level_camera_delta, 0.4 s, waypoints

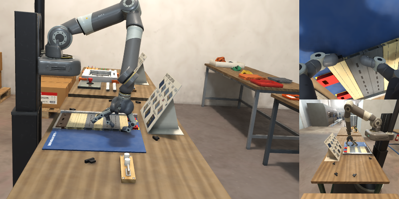R -114 522 1511, -12 98 18, -96 -16 24, 43, tips 0 -34 158, 30 124 157, 0 32 160, -30 124 157. Base. Camera 541, 2 23 97, 100 -9 0

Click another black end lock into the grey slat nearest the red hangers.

R503466529500488500499t500500500i500500500m500500500r500500500
